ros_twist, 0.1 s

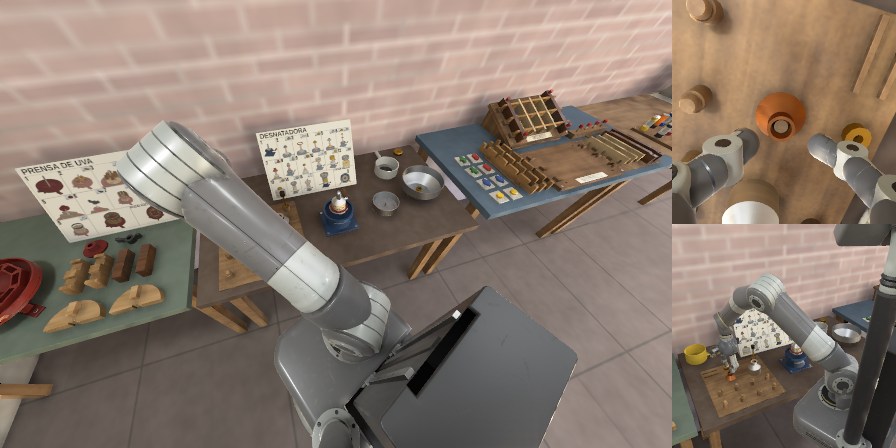R 638 35 85, 3 -1 -100, 98 -20 3, 38, tips 0 -32 176, 30 122 159, 0 30 178, -30 125 157. Base. Camera -5 108 792, 45 -39 -80, -65 -76 0

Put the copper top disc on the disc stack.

twist: {linear: {x: -0.003, y: -0.001, z: -0.094}, angular: {x: 0.00, y: 0.00, z: 0.00}}
gripper: {position: 0.039}
thumb: {thumb_x: 0.000, thumb_y: 0.000, thumb_z: 0.000}
index: {index_x: 0.000, index_y: 0.000, index_z: 0.000}
middle: {middle_x: 0.000, middle_y: 0.000, middle_z: 0.000}
ring: {ring_x: 0.000, ring_y: 0.000, ring_z: 0.000}
cmd_vel: {linear: {x: 0.000, y: 0.000}, angular: {z: 0.00}}
